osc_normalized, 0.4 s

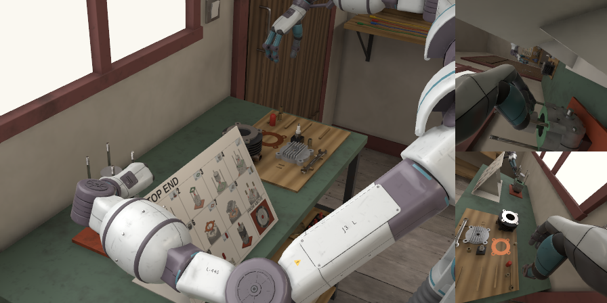R 577 -706 274, 0 0 -100, 65 76 0, 56, tips 21 20 153, 30 96 154, 6 96 155. L 777 90 179, 45 -62 -64, 48 77 -41, 0, tips 30 -54 100, 26 -60 154, 8 -55 93. Base. Camera 178 1207 1038, 25 -82 -51, -95 -31 3

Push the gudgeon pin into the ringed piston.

[0.000, 0.000, 0.000, 0.000, 0.000, 0.000, 0.05, 0.000, 0.000, 0.000, 0.000, 0.000, 0.000, 0.000, 0.000, 0.000, 0.020, -0.006, -0.002, 0.000, 0.000, 0.000, 1.00, 0.000, 0.000, 0.000, 0.000, 0.000, 0.000, 0.000, 0.000, 0.000, 0.000, 0.000, 0.000]
